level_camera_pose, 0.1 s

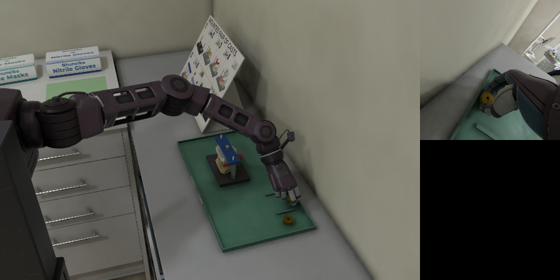R 201 880 975, 20 98 6, 31 0 -95, 21, tips 13 23 104, 20 57 105, 5 57 105, -8 33 50, -18 33 45. Base. Camera 903, -2 57 82, 100 3 0
R550720494520598506531500405021t500500500i500500500m500500500r500500500l500500500 B500500500

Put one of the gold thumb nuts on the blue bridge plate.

R548715496520598506531500405006t501512497i499494498m500494498r500501498l500501498
